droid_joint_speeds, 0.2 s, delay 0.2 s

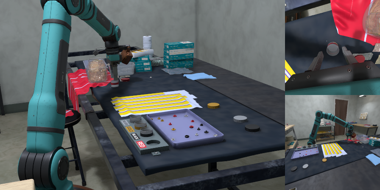R joints -55 20 95 0 65 59, 506 624 51, 0 0 -100, 8 100 0, 62. Camera -7 -1170 464, 33 90 -27, 93 -36 -5

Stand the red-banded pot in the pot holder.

[0.00, 0.01, 0.01, 0.00, -0.02, 0.00, 0.44]
